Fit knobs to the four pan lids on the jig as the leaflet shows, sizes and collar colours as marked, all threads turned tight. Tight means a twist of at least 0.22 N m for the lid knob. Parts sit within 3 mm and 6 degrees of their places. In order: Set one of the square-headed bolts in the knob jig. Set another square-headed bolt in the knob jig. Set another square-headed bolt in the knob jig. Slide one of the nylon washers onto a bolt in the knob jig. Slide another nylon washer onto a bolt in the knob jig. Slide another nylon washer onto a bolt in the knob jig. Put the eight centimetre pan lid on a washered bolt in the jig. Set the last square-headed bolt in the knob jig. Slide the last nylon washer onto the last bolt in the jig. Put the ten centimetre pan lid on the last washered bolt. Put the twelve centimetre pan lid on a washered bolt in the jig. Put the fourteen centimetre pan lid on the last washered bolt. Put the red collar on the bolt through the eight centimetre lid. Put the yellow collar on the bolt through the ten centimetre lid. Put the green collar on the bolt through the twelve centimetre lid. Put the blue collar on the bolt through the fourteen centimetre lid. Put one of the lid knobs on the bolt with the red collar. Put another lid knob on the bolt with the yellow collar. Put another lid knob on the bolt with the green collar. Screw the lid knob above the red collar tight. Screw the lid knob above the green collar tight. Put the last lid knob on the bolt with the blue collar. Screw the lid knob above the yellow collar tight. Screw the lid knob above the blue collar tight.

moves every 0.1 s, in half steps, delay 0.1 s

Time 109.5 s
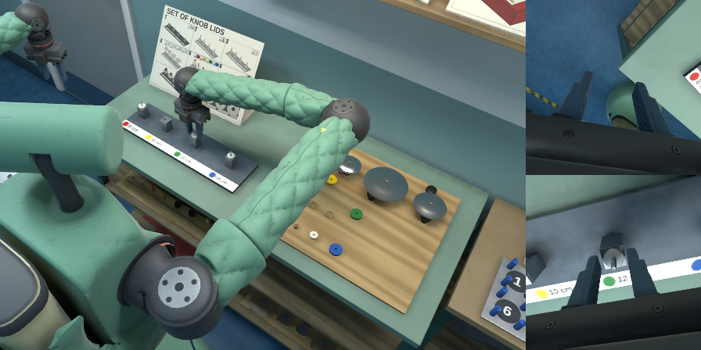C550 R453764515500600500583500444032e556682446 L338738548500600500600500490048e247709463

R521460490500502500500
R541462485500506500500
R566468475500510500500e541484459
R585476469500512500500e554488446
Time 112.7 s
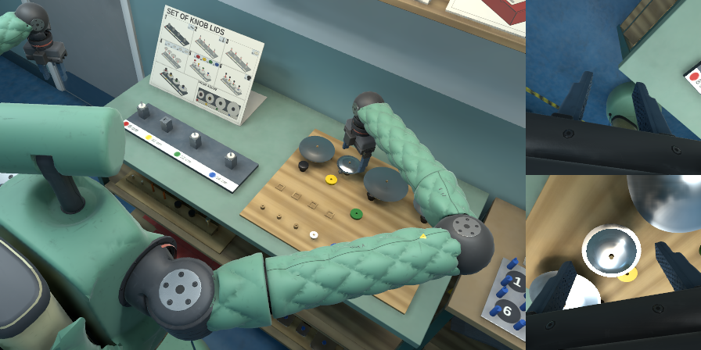C550 R581761490500600500535500406094e604686367 L338738548500600500600500490048e247709463

Re497500512
hold
hold
hold
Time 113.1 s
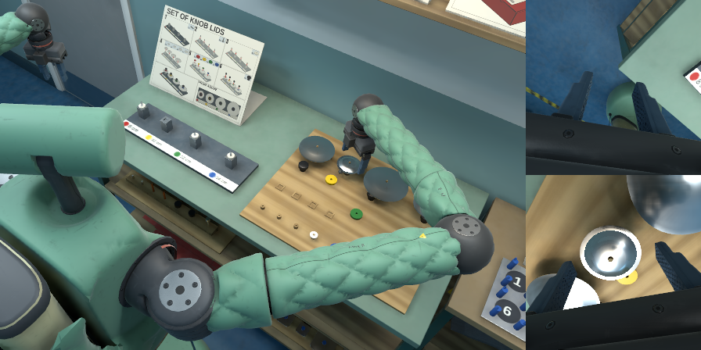C550 R581763490500600500535500406094e604685367 L338738547500600500600500490048e247709463

R494506500
R490516503
R492524501
R498528500
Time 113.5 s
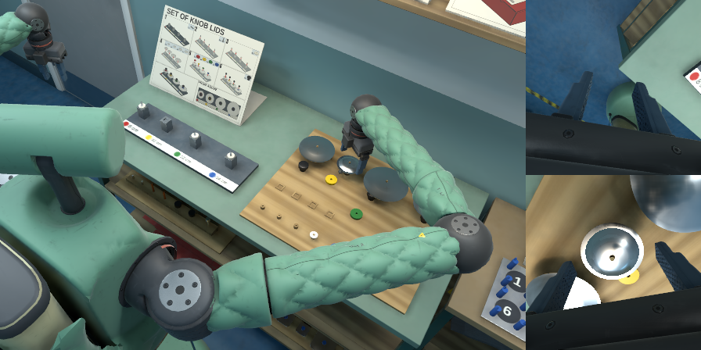C550 R579764490500600500535500406094e604686368 L338738547500600500600500490048e247709463

R500522496
R500512496
hold
hold
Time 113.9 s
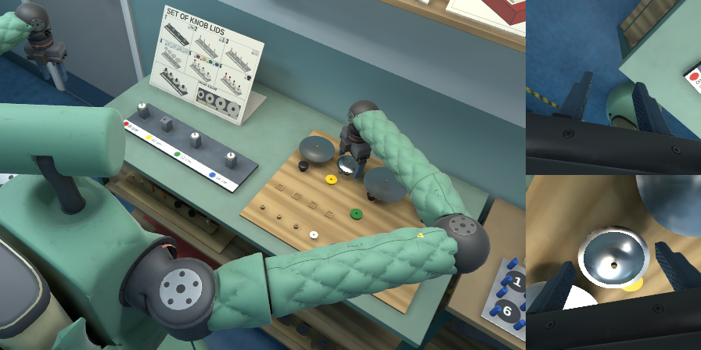C550 R579769491500600500535500406094e604688369 L338738548500600500600500490048e247709463

R500498498502500498460
R500498498502500500460
R502498498500500500460
R502498498500500500460
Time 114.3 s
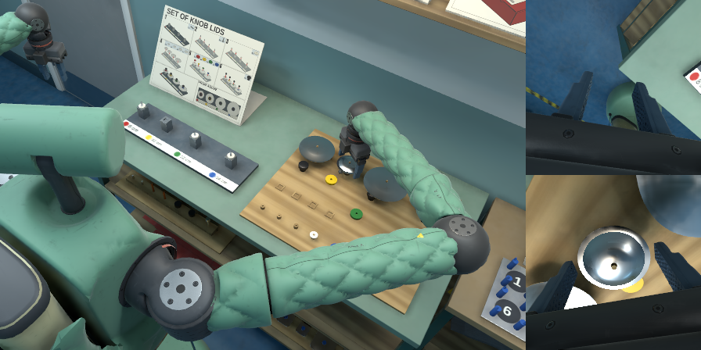C550 R579770491500600500535500406081e604689369 L338738548500600500600500490048e247709463

R500498498500500500490
R500498496500500500490
R500498496500500500490
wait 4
R500490498
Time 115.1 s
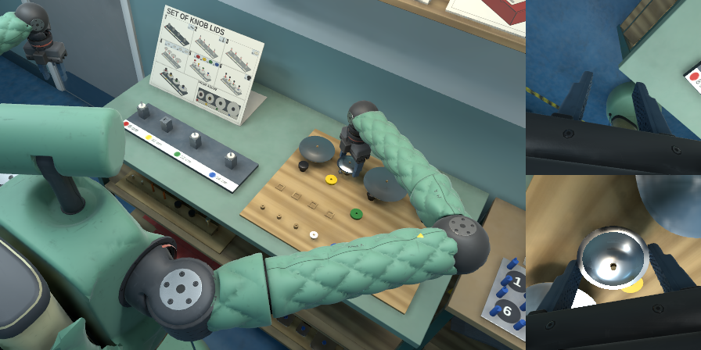C550 R579770491500600500535500406078e604689369 L338738548500600500600500490048e247709463

R500480498
R500470498
R498462498
R486452499500498500500e495478512
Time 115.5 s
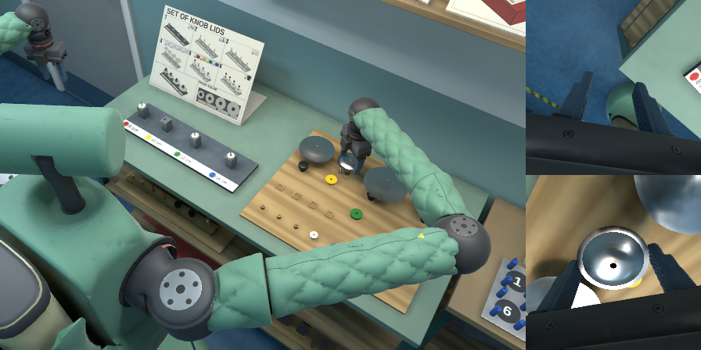C550 R579766491500600500535500406078e604688368 L338738548500600500600500490048e247709463

R470448500500496500500
R444452504500494500500
R419460506500492500500
R403472506500490500500e489484543
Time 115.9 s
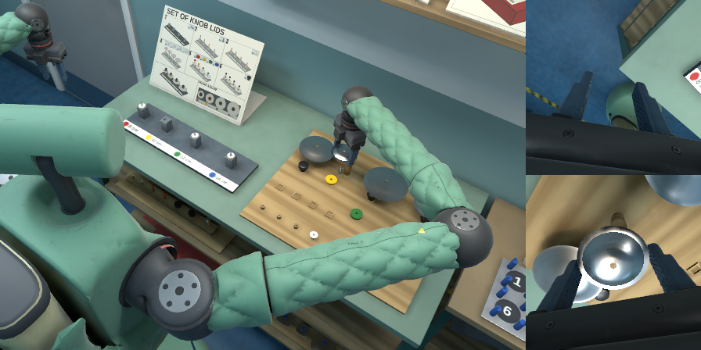C550 R570756491500600500538500408078e603683369 L338738547500600500600500490048e247709463

R393480507500490500500e486484551
R395488508500490502500e483490557
R391492507500490502500e481494563
R395496508500490502500e481496561
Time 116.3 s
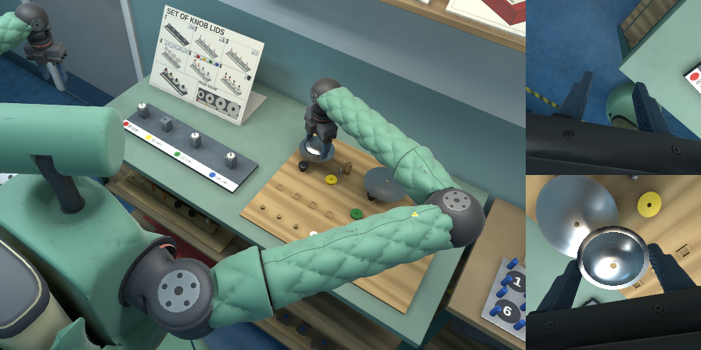C550 R548753493500600500545500411078e600679378 L338738548500600500600500490048e247709463

R393498507500490500500e476496568
R391498509500490500500e472494574
R393496511500490500500e470498576
R394496516500490502500e468498576
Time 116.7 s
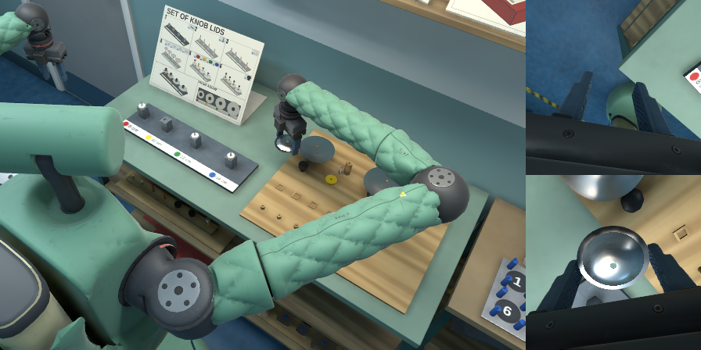C550 R525752496501600500551499414078e596677391 L338738548500600500600500490048e247709463

R398498520502490502500e462496579
R398498524502490500500
R399498528500490500500
R397496532500490502500
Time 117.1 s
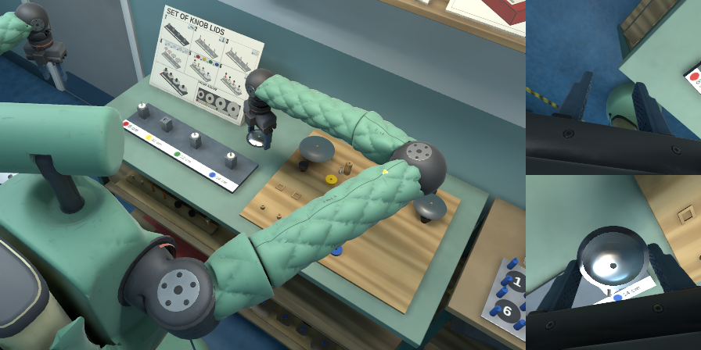C550 R503753501501600500558500418078e588676406 L338738548500600500600500490048e247709463

R401496536500490502500e441504590
R405496539502492500500e435496587
R404496542502492500500
R404498544502490500500
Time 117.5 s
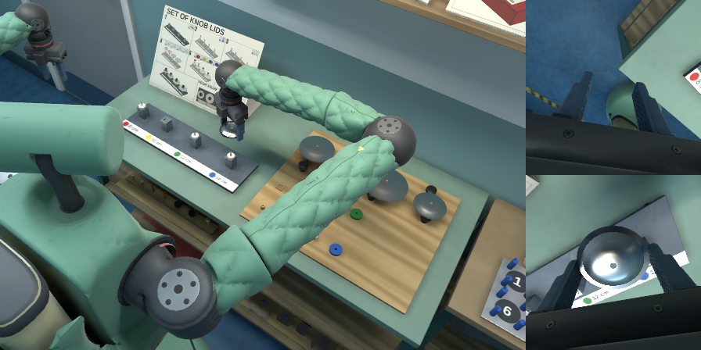C550 R481752509500600500563500422078e576675424 L338738548500600500600500490048e247709463

R404498546500490500500e423510584
R402496546500490500500e419510582
R404496544502490500500e418508576
R406498545502490500500e416512572
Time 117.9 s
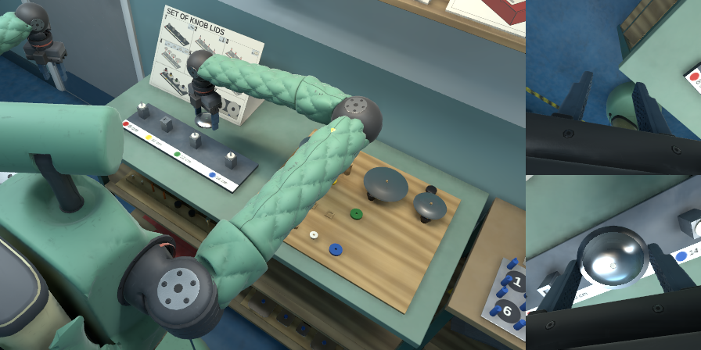C550 R460752520500600499569499427078e561676441 L338738548500600500600500490048e247709463

R406496545502490500500e412514569
R404496546500490502500e408518567
R406498545500490502500e407514561
R404498544502490500500
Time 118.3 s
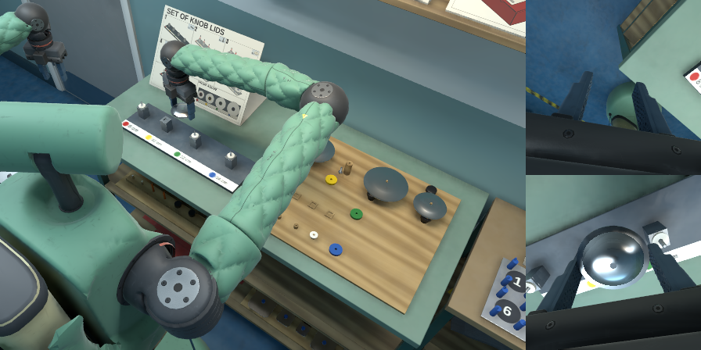C550 R440753530500600499574499432078e543677454 L338738548500600500600500490048e247709463

R406496545502490500500
R406500545502492500500
R408502545502492500500e396520546
R417504539502490500500e403518538
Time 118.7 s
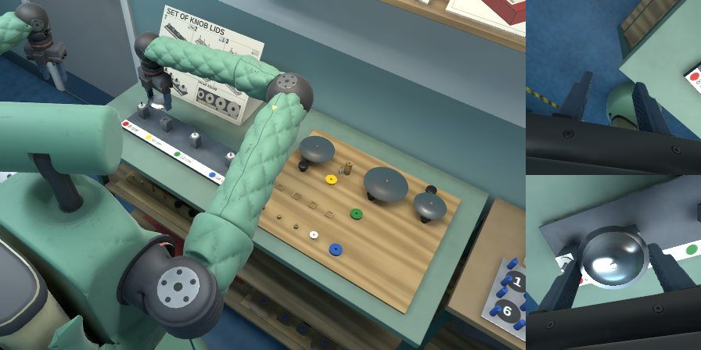C550 R419753540500600499578499438078e523680465 L338738548500600500600500490048e247709464

R427506534502490500500e407524535
R442514525502492500500e422528528
R460518519502494500500e442530519
R483520509e467526511
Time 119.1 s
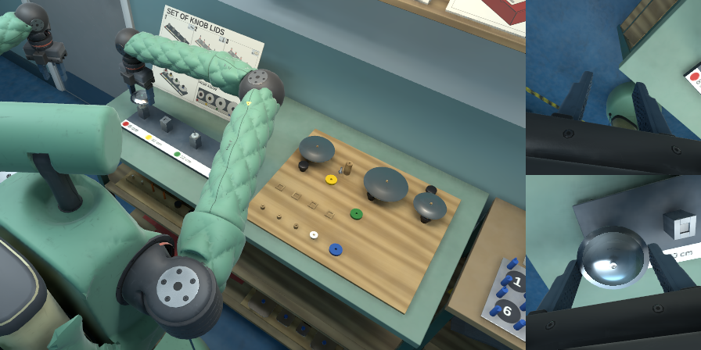C550 R404756547501600500582499443078e506683472 L338738548500600500600500490048e247709464

R496522500e479524508
R500516496e483520507
R500512496e483520507
R498508498e484514505
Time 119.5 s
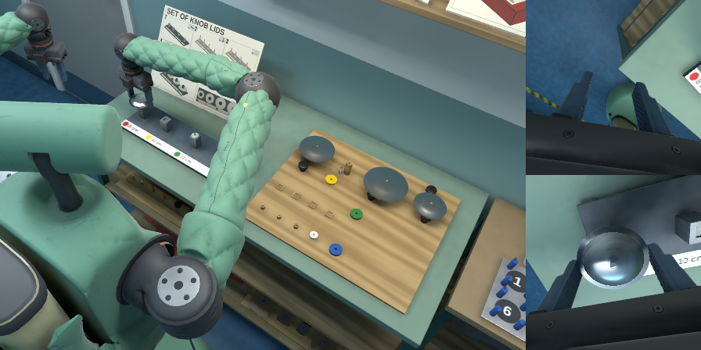C550 R403761548500600500583500444078e504685473 L338738547500600500600500490048e247709464

R500506498e486516505
R500502496e486514505
R502502496
hold
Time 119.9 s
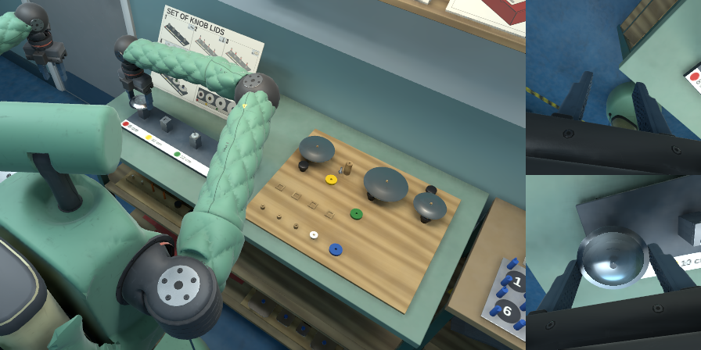C550 R403762548500600500583500444078e503687473 L338738548500600500600500490048e247709464

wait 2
R500498496
R500502496
R500504496
R500506498
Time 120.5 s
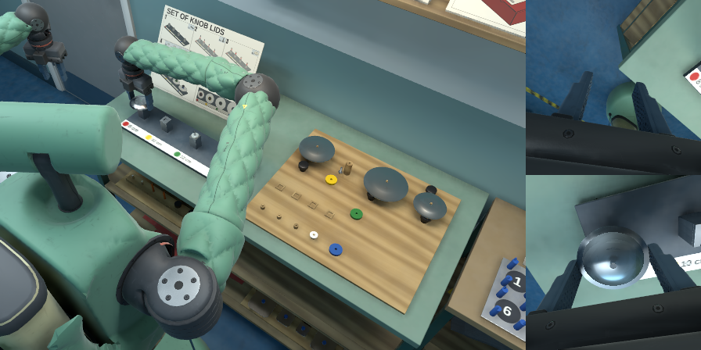C550 R403763548500600500582500443078e504687473 L338738548500600500600500490048e247709464

R500506498
R500508496
R502508496
R502510498
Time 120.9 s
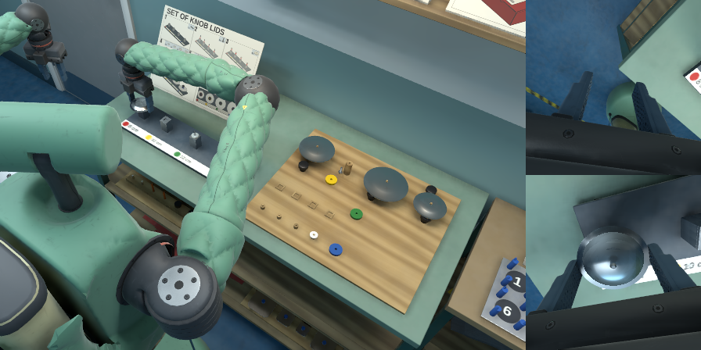C550 R403765548500600500582500443078e503688473 L338738548500600500600500490048e247709464

R500510498
R498508498
R500502498
hold
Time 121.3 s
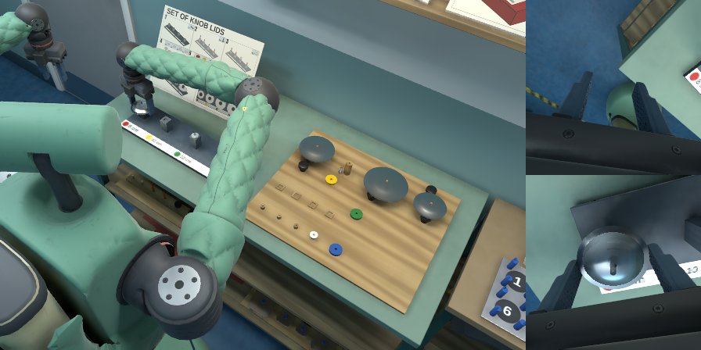C550 R403768548500600500583500444078e503690473 L338738548500600500600500490048e247709464

hold
R500496496500500500510
hold
hold
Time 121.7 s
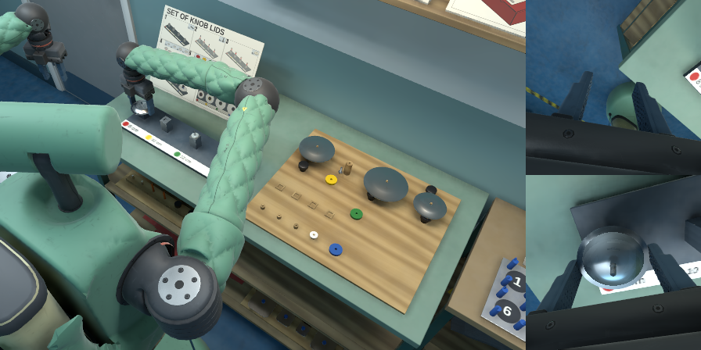C550 R403768548500600500583500443085e503690473 L338738548500600500600500490048e247709464

hold
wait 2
R500486498
R500470498
R502456496e486484503
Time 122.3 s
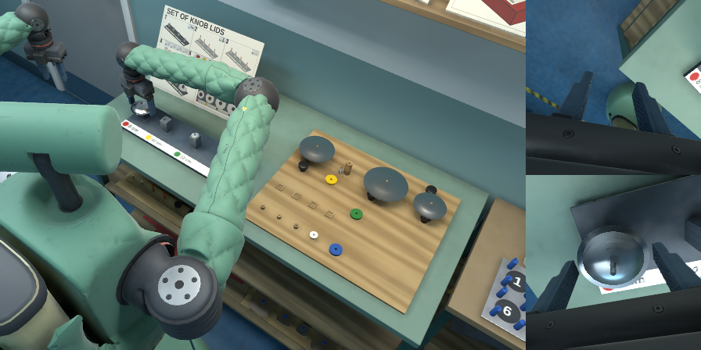C550 R403767548500600500583500444088e503690473 L338738548500600500600500490048e247709464

R504448494e492478499
R523452486500504500500e515482493
R544466473500508500500e535488489
R569476463500512500500e560492481
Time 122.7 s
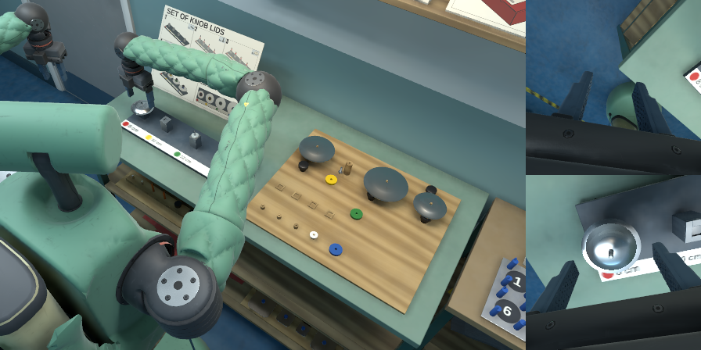C550 R405758547500600500582500443088e506684472 L338738548500600500600500490048e247709464

R586482457500514500500e574490474
R596488452500516502500e585492467
R595494447500516500500e583494463
R599496446498516500500e584494459
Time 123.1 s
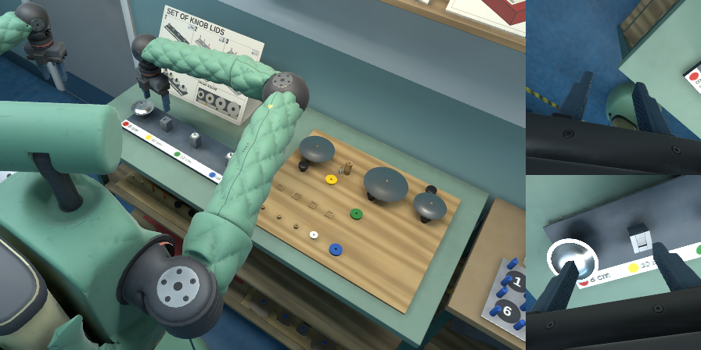C550 R421755539500600501576501435088e524680465 L338738548500600500600500490048e247709464

R596496448498516500500
R598496450498516500500
R600498448500516500460
R598498448500516500460e575496446
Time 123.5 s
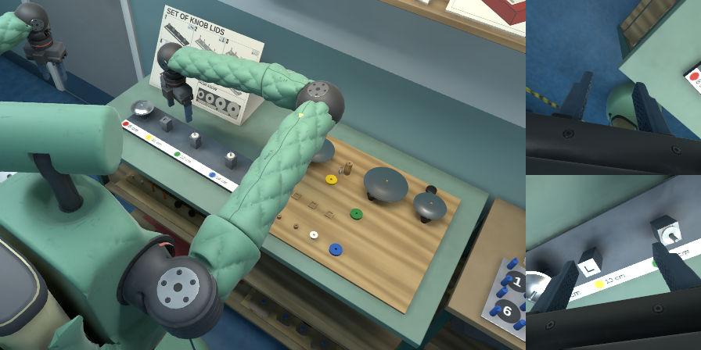C550 R442755528500600500568500426088e544678454 L338738547500600500600500490048e247709463

R600498448500516500460e573494442
R598496448498516500461e569498441
R598496448498516500500e567504439
R598496448498516498500e565502435
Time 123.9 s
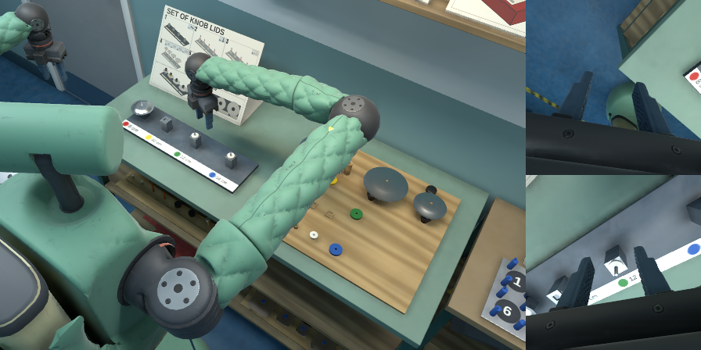C550 R464755518500600501558501419048e562676440 L338738547500600500600500490048e247709463

R596498450500516498500e562502433
R600496450500516500500e562504427
R602496452500516500500e558502424
R602498456498516500500e552504428
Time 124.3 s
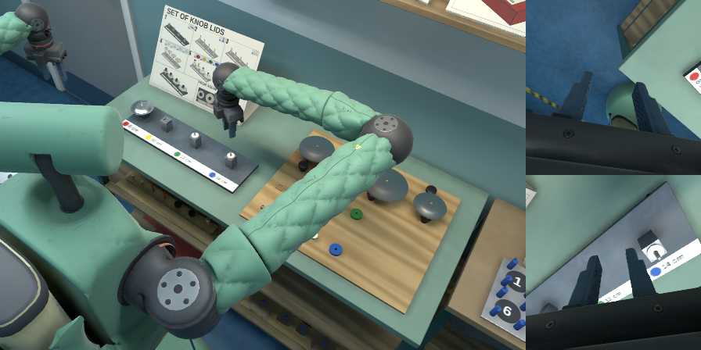C550 R485755508500600501548501412030e577675423 L338738548500600500600500490048e247709463

R600498460498516500500e548504428
R605498462500516500500
R607498468500516500500
R609498473500516500500
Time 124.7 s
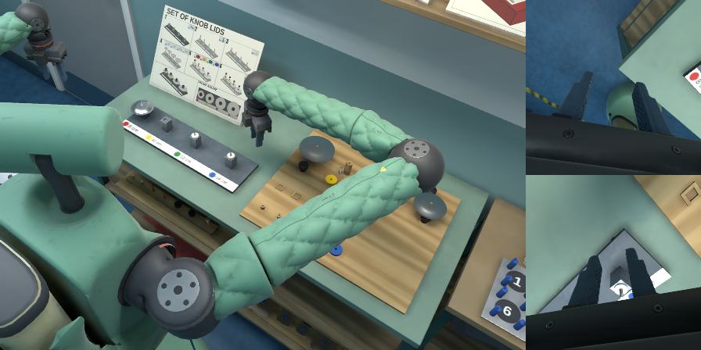C550 R507755499500600500538500407030e589676405 L338738548500600500600500490048e247709463

R606498476500516500500e529506438
R608496481500516498500e525504442
R608496485500516498500e520504447
R607498487500516500500
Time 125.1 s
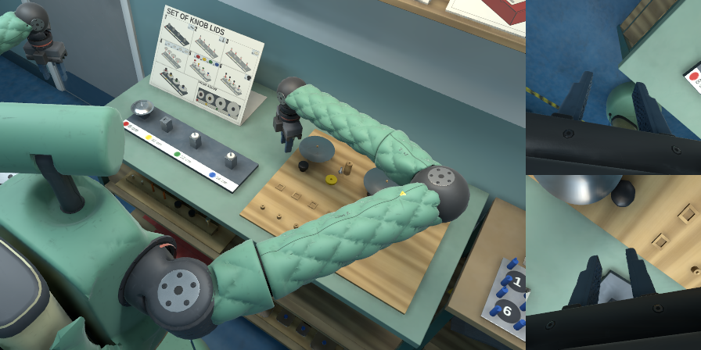C550 R530755495500600500526500403030e597677389 L338738547500600500600500490048e247709463

R607498489500516500500
R611502487500516500500
R609502487500516498500e511508465
R597506486500516498500e508506471
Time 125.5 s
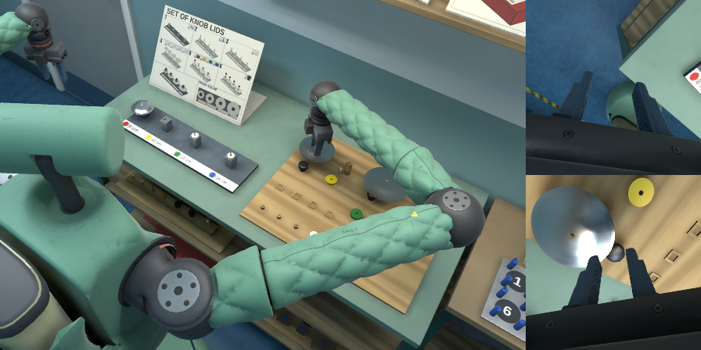C550 R553755493499600500514500401030e601680377 L338738548500600500600500490048e247709463

R585508489500516500500e506508480
R567514491500514500500e505516488
R547518494500510498500
R522524496
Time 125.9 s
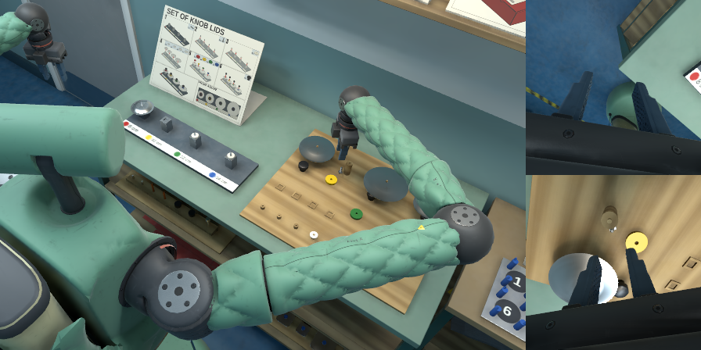C550 R572757491500600500503500400030e603681370 L338738547500600500600500490048e247709463

R508526497
R500522496
R500514496
R500508498
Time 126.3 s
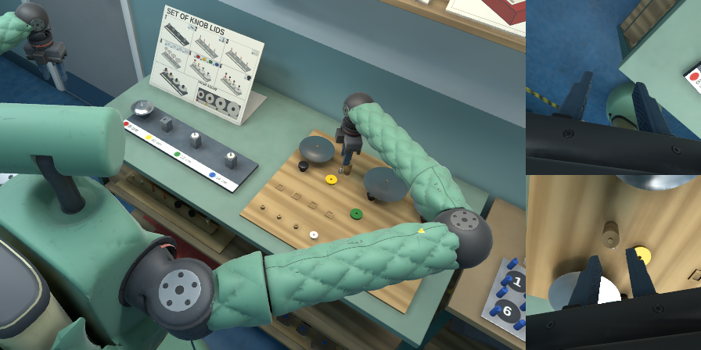C550 R574763491500600500501500400030e603684369 L338738548500600500600500490048e247709463

R500506498
hold
hold
hold
